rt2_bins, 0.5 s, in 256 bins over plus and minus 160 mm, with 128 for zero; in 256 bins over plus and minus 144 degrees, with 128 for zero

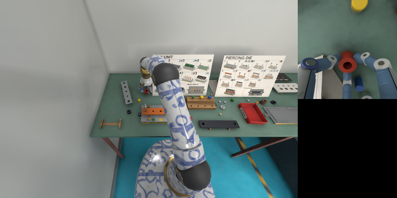R 609 168 28, 0 0 -100, 79 61 -1, 26, tips 0 -21 146, 18 11 146, -18 10 146. Base. Camera 15 151 687, 61 0 -79, 0 -100 0

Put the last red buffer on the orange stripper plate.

0 111 128 181 128 128 128 235 128 128 128 128 128 128 128 128 128 128 128 128
